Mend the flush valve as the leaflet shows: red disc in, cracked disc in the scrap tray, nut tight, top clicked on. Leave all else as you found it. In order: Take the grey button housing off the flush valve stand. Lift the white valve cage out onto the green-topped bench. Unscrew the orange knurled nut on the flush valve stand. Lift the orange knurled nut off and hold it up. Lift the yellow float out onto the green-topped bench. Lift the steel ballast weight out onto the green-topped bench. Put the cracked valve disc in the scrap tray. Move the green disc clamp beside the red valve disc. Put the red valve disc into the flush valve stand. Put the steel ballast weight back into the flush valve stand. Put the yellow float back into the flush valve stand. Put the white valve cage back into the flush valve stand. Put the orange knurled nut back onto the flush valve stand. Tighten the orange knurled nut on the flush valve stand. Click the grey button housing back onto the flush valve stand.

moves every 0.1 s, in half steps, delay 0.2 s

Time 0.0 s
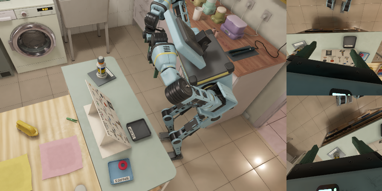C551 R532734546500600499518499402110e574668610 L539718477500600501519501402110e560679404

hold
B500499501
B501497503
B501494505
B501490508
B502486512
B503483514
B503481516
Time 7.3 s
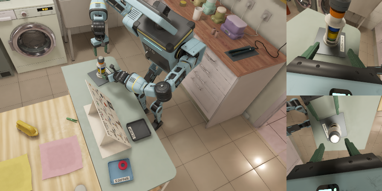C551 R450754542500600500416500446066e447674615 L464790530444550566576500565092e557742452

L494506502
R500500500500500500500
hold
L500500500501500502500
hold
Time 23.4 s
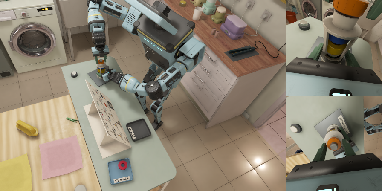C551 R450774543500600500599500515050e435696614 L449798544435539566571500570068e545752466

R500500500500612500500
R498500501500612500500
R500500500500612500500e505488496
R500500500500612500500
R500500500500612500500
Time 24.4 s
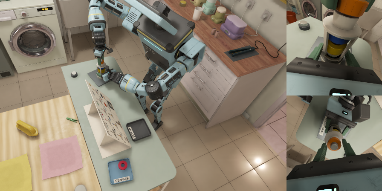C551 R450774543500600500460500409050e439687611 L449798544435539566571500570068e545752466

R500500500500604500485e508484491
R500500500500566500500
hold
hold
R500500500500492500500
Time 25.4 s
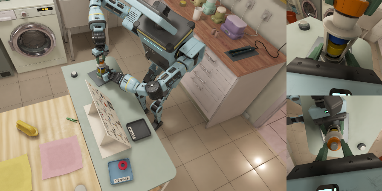C551 R450774543500600500446500416041e439686611 L449798544435539566571500570068e545752466

R500500500500388500500
R500500500500388500500
R500500500500388500500
R500500500499388498500e492522506
R500500500500388500500
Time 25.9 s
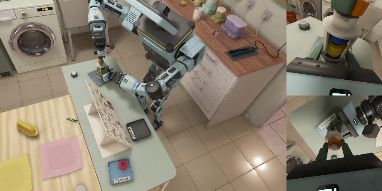C551 R450774543500600500548500412041e437691613 L449798544435539566571500570068e545752466

R500500500500388500500
R500500500500386500500
R500500500500388500500e494518505
R500500500502388499500
R500500500500388500500
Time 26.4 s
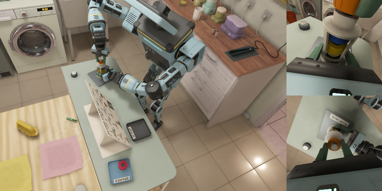C551 R450773543500600500600500500041e435695614 L449798544435539566571500570068e545752466

R500500500500388500500
R500500500502388499500e494516502
R500500500500388500500
R500500500500388500500
R500500500502388499500
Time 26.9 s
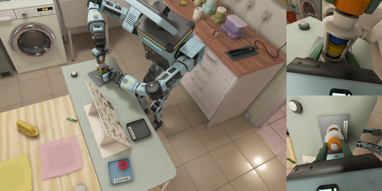C551 R450773543500600500549501587041e434698615 L449798544436539566571500570068e545752466

R500500500500388500500e497512500
R500500500500386500500
R500500500500386500500
R500500500500388500500e497512500
R500500500500388500500
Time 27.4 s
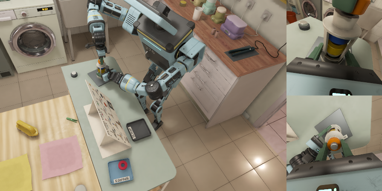C551 R450773543500600500456500590041e434700615 L449798544435539566571500570068e545752466

R500500500500388500500
R500500500500388500500e497512500
R500500500500396500500
R500500500500434500500
hold
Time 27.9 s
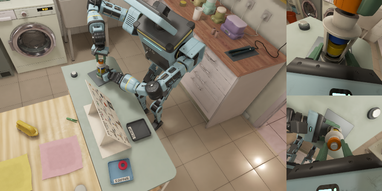C551 R450773543500600500400500496041e433703616 L449798544435539566571500570068e545752466

hold
R500500500500500500500
R500500500500500500510
hold
hold
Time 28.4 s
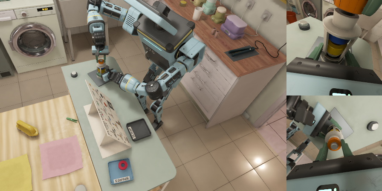C551 R450773543500600500401500486048e433703616 L449798544435539566571500570068e545752466

hold
R500500500500508500500
R500500500500548500500
R500500500500590500500e502494499
R502500499500608500500
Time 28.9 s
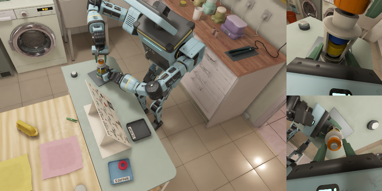C551 R450773543500600500400500502051e433703616 L449798544435539566571500570068e545752466

R500500500500612500500e502494499
R500500500500612500500
R500500500500612500500
R500500500500612500500e503490498
R500500500500612500500
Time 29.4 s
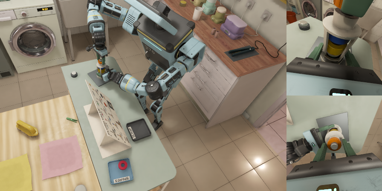C551 R450773543500600500452500588051e434700615 L449798544435539566571500570068e545752466

R500500500502612499500e502494496
R500500500502612499500
R500500500500612500500
R500498500501612502500e502494496
R500500500501612502500
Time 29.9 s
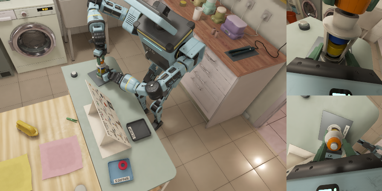C551 R450773543500600500554500584051e435697615 L449798544435539566571500570068e545752466

R500502500500612500500
R500500500500612500500
R500500500500612500500
R500500500500614500500e503490498
R500500500500612500500
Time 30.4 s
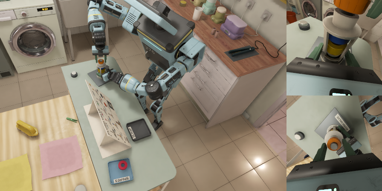C551 R450773543500600500600500505051e435695614 L449798544435539566571500570068e545752466

R498500501500612500500
R500500500500612500500e505490496
R500500500500612500500
R500500500500612500500
R500498500500612500500
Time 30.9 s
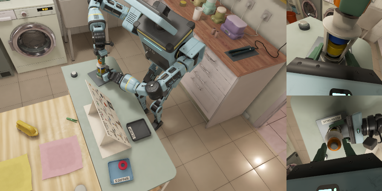C551 R450773543500600500543500410051e437691613 L449798544435539566571500570068e545752465

R500500500500612500500e506484495
R500500500500612500500
R500502500500614500500
R500500500500612500500
R500500500500604500484e511482492
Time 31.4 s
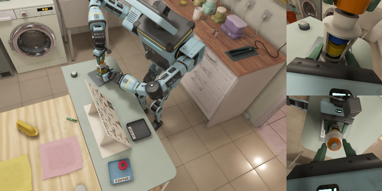C551 R450773543500600500441500419051e440685611 L449798544436539566571500570068e545753466

R500500500500564500500
R500500500500522500500
hold
R500500500500492500500
R500500500500452500500
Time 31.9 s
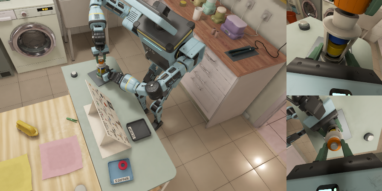C551 R450773543500600500409500458041e441683610 L449798544435539566571500570068e545752465

R500498500500410500490
R500498500500392500500e487524509
R500498500500388500500
R500498500500388500500
R500498500500388500500
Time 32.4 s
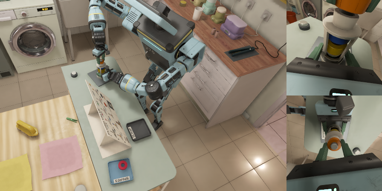C551 R450773543500600500465500406041e439687612 L449798544435539566571500570068e545752466

R500498500500388500500
R500498500500388500500e490522507
R500498500499388498500
R500498500499388498500
R500498500499386498500
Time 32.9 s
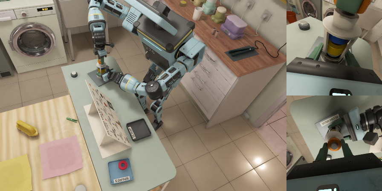C551 R450773543500600500565500424041e437692613 L449798544435539566571500570068e545752466

R500498500499388498500
R500498500499388498500e494520505
R502498499499388498500
R502498499499388498500
R502498499499388498500
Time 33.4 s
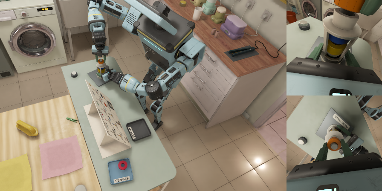C551 R450773543500600500599500510041e435695614 L449798544435539566571500570068e545752466

R502498499502386499500e494516502
R502498499502388499500
R500498500502388499500
R500498500502388499500
R500498500502388499500e496514501
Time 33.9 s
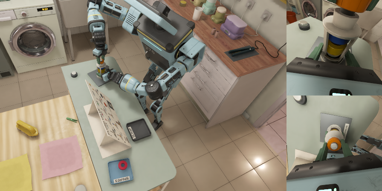C551 R450773543500600500529500596041e434699615 L449798544435539566571500570068e545752466

R500498500502388499500
R500498500502388499500
R500498500500388500500
R500498500500386500500e497512500
R500498500500388500500
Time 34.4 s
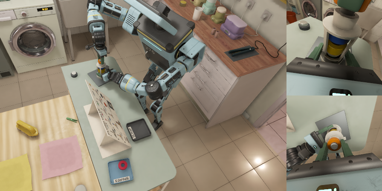C551 R450773543500600500430500571041e433701616 L449798544435539566571500570068e545752466

R500498500500388500500
R500498500500396500500
R500498500500434500500
hold
hold
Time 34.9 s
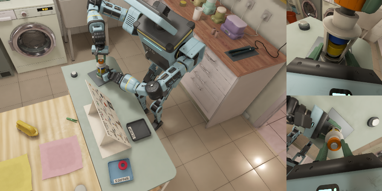C551 R450773543500600500401500488041e433703616 L449798544435539566571500570068e545752466

R500498500500500500500
hold
R500498500500500500510
hold
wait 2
R500502500500508500500e498506501
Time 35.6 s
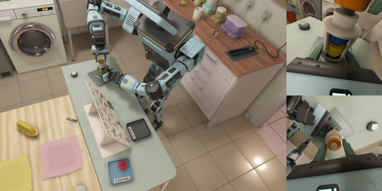C551 R450772543500600500401500486051e433703616 L449798544435539566571500570068e545752466

R500502500500548500500e499506498
R500500500500590500500
R500498500500608500500
R501500502500612500500e503492498
R500500500500612500500
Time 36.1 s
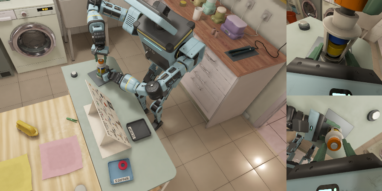C551 R450772543500600500405500531051e433702616 L449798544436539566571500570068e545753466

R500500500502612499500
R500500500502612499500e502492496
R500500500501614502500
R500500500501612502500
R500500500500612500500e502496499
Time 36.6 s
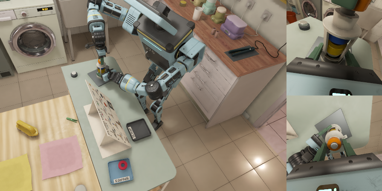C551 R450772543501600500471500596051e434700616 L450798544436539566571500570068e545752466

R500500500500612500500
R500500500500612500500
R500500500500612500500
R500500500500612500500e503492498
R500500500500612500500
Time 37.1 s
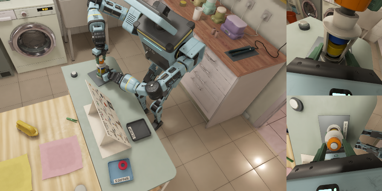C551 R450772543500600500578500563051e435696615 L449798544435539566571500570068e545752466

R500500500500612500500
R500500500500612500500
R500500500500612500500e503490498
R500500500500612500500
R498500501500612500500
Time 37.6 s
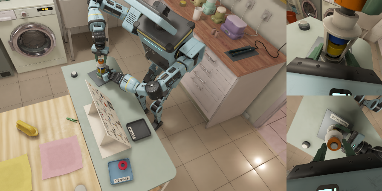C551 R450772543500600500596500473051e436693614 L449798544436539566571500570068e545752466

R500500500500612500500
R502500499500612500500e506486495
R500500500500612500500
R498500501500612500500
R500498500500612500500e508482494
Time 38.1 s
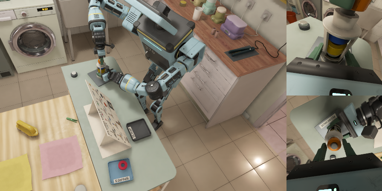C551 R450773543500600500512500401051e438689613 L449798544435539566571500570068e545752465

R500500500500612500500
R500500500500612500500
R500500500500604500484
R500500500500566500500
hold
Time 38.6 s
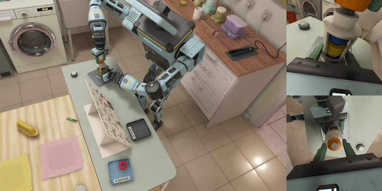C551 R450772543500600500419500441051e441683610 L449798544435539566571500570068e545753466

hold
R500500500500492500500e495508504
R500500500500452500492e490518507
R500500500500410500500
R500500500500392500500
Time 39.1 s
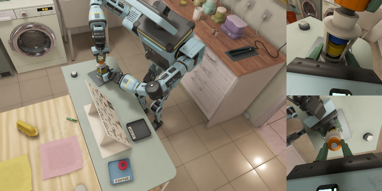C551 R450772542500600500413500451040e440684611 L449798544435539566571500570068e545752466

R500500500500388500504
R500500500500388500500
R500500500500388500500e489524508
R500500500500388500500
R500500500500388500500
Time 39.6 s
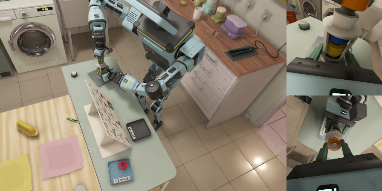C551 R450772543500600500496500400040e438689613 L449798544435539566571500570068e545752466

R500500500500388500500
R500500500500388500500
R500500500500388500500e494518505
R500500500500388500500
R500500500500388500500
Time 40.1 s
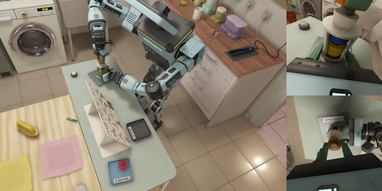C551 R450772543500600500586500449040e436693614 L449798544435539566571500570068e545752465

R500500500500386500500e494516502
R500500500500386500500
R500500500500388500500
R500500500500388500500e496516501
R500500500500388500500
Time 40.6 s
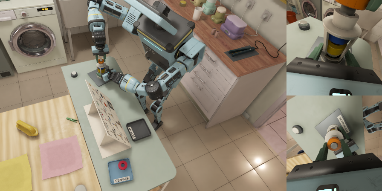C551 R450772543500600500586500551040e435697615 L449798544436539566571500570068e545752466

R500500500500388500500
R500500500500388500500
R500500500500388500500e497510502
R500498500500388500500
R500498500500386500500e497512500
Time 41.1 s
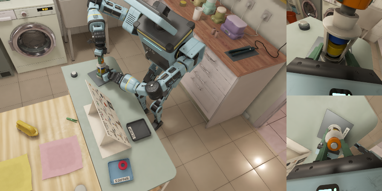C551 R450772543500600500497500600040e434700616 L449798544435539566571500570068e545752466

R500500500500388500500
R500500500500388500500
R500498500500388500500e497510502
R500494500500388500500
R500492500500396500500
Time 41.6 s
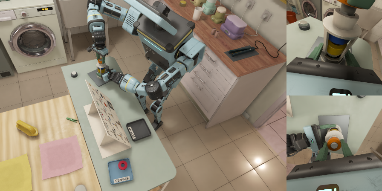C551 R450772543500600500411500545040e433702616 L449798544435539566571500570068e545752466

R500494500500436500500
R500498500500476500500
hold
hold
R500492500500504500500
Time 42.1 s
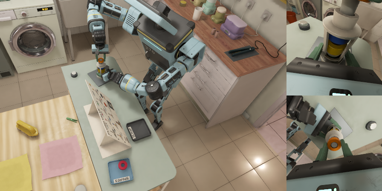C551 R450770543500600500401500486040e433702616 L449798544435539566571500570068e545752466

R500484500500506500500
R500472500500508500500e502494503
R497462500500512500500e503490508
R479452505500520500500e505490516
R458448514500528500500
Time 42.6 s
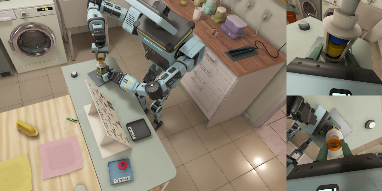C551 R450766543500600500400500491040e434701617 L449798544435539566571500570068e545752466

R435458520500534500500 L498492501
R419470525500538500500 L500480500
R410476526500538500500 L499460498
R410478526500536500500 L499442498
R413476527501536502500 L499424498
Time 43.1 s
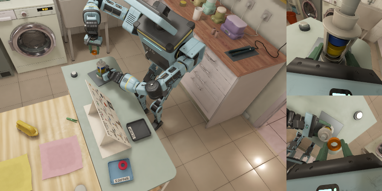C551 R437755547500600500401500517040e435700624 L449796544435539566571500570068e544750465

R413476527501538502500 L499412498
R416478525501538502500 L497410500
R423480524500536500500e499502498 L498410501500500500500
R443484517500524500500e498506497 L500410500
R466492511501512502500 L496412495500498500500
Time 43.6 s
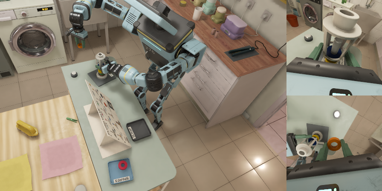C551 R411749555501600500416500554040e436700627 L449773544436539566571500570068e541722463

R485496503 L481428477500494500500
R496498501 L461450454500488500500
R499500498498500501500 L448488436500482500500
L443520430501478502500
L449554438501478502500
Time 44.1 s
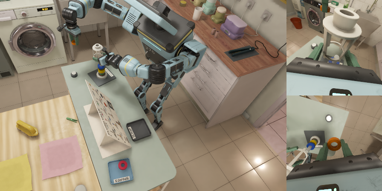C551 R404747558500600500421500561040e436700627 L444754537432539561567500575068e543712462

L458572446498478501500
L467584455498478501500
L469586461498478501500
L473590463498478501500
L475592466498480501500
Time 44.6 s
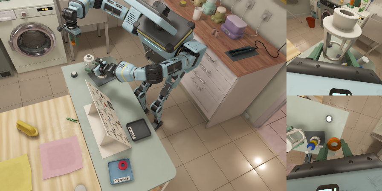C551 R404747557500600500421500561040e436700627 L432772523420539546550500587068e536716469

L482594476500486500500e486574518
L489594486e499596506
L496580491e504586505
L498562497500498500500e506568505
L500540500e506546505
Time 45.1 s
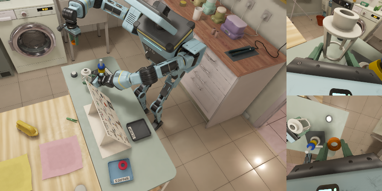C551 R404747557500600500421500561040e436700627 L426797516415539536539500592068e533735473

L501526502
L499510498
hold
hold
hold
